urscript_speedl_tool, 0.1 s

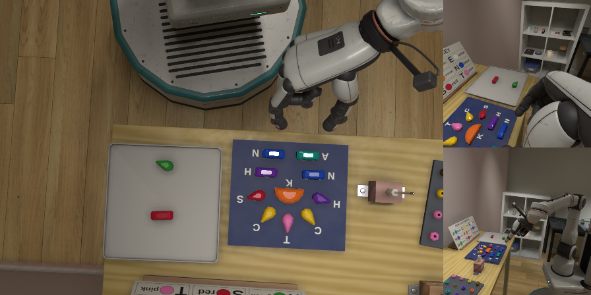R 145 874 105, -1 85 -52, -100 0 3, 38, tips 21 26 176, 21 108 178, 9 62 105, -14 57 92, -30 54 83. Base. Camera 1011, 0 100 7, 100 0 0

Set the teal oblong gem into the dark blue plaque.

speedl(in_tool([-0.111, 0.073, -0.092, 0.00, 0.00, 0.00]), a=5)
rq_move(184)
set_thumb([0.000, 0.000, 0.000])
set_index([0.000, 0.000, 0.000])
set_middle([0.000, 0.000, 0.000])
set_ring([0.000, 0.000, 0.000])
set_little([0.000, 0.000, 0.000])
set_base([0.000, 0.000, 0.00])
